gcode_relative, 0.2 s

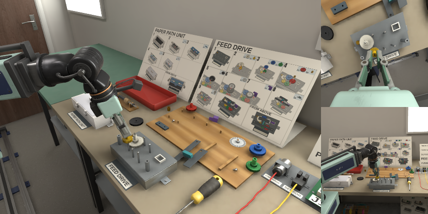R 460 -340 117, 28 -10 -95, -34 -94 0, 11. Base. Camera 203 -847 512, 54 68 -50, 77 -63 -4

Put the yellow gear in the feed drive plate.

G91 G1 X0.0 Y0.0 Z-1.5 A0.0 B0.0 C0.0 S6.7
